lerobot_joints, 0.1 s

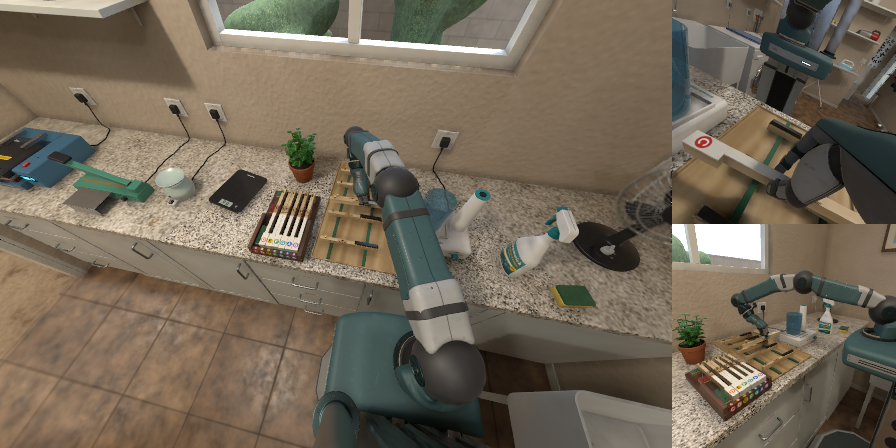R joints -21 69 44 108 -150, 571 162 93, -1 -33 -95, -100 5 -1, 1, tips 15 34 125, 16 57 126, 6 44 68. Torso joints 698. Base. Head 10 56. Camera 11 186 757, 55 10 -83, 17 -98 0
{"j1.pos": -20.8, "j2.pos": 68.6, "j3.pos": 44.4, "j4.pos": 107.6, "j5.pos": -150.0, "grip.pos": 1, "thumb_x.pos": 14.7, "thumb_y.pos": 34.2, "thumb_z.pos": 124.6, "index_x.pos": 16.2, "index_y.pos": 56.9, "index_z.pos": 126.0, "middle_x.pos": 6.4, "middle_y.pos": 43.7, "middle_z.pos": 68.4, "t1.pos": 697.7, "forward.pos": 0.0, "left.pos": 0.0, "turn_left.pos": 0.0, "pan.pos": 10.0, "tilt.pos": 56.0}

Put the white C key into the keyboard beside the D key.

{"j1.pos": -20.8, "j2.pos": 63.5, "j3.pos": 48.9, "j4.pos": 108.4, "j5.pos": -149.9, "grip.pos": 0, "thumb_x.pos": 15.9, "thumb_y.pos": 45.6, "thumb_z.pos": 121.2, "index_x.pos": 17.7, "index_y.pos": 45.6, "index_z.pos": 121.9, "middle_x.pos": 6.4, "middle_y.pos": 43.7, "middle_z.pos": 65.4, "t1.pos": 697.6, "forward.pos": 0.0, "left.pos": 0.0, "turn_left.pos": 0.0, "pan.pos": 10.0, "tilt.pos": 56.0}
